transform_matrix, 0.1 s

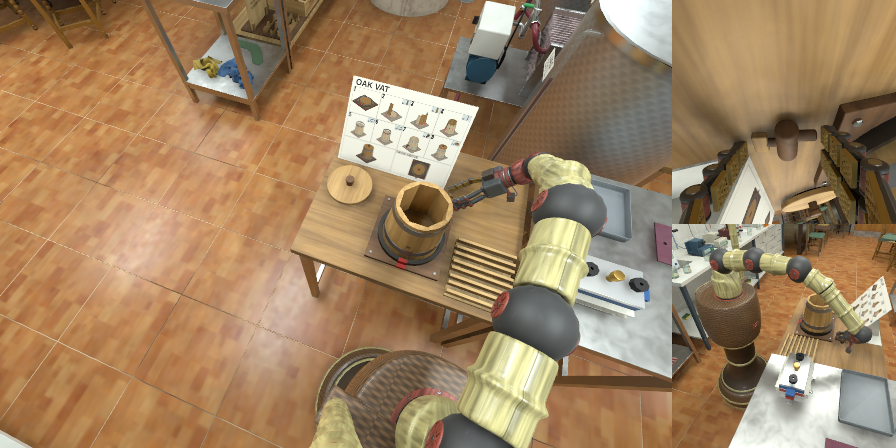R 741 176 809, -29 60 -74, -96 -20 21, 77. Base. Camera 35 225 1763, 37 23 -90, 53 -85 0
matrix: 0.017 -0.957 -0.290 0.741 -0.775 -0.195 0.601 0.176 -0.632 0.215 -0.745 0.809; gripper: 0.077
base: 0.000 0.000 0.000

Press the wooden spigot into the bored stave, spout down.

matrix: 0.014 -0.956 -0.291 0.741 -0.776 -0.194 0.600 0.175 -0.630 0.218 -0.745 0.808; gripper: 0.037
